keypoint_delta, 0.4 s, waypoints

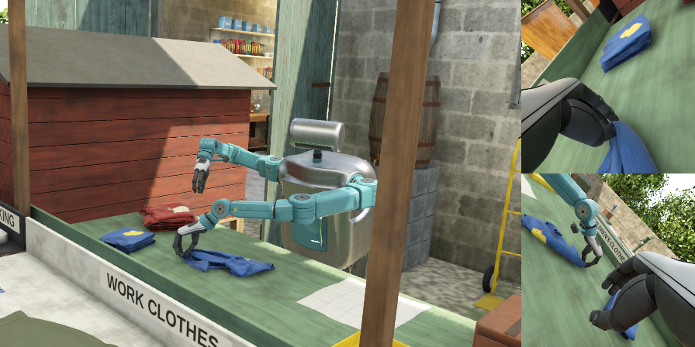R -217 526 2110, -5 97 -26, -19 -26 -95, 38, tips 15 20 124, 21 74 125, 4 73 125. L -231 691 1810, -12 99 0, 99 12 3, 0, tips 14 -40 123, 21 -56 125, 4 -56 125. Base. Camera 718, 1 20 98, 100 -6 0

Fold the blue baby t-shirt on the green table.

R500500500501501504499499496t500500500i500500500m500500500 L493500500520502501479497500t501511501i499491499m500492501
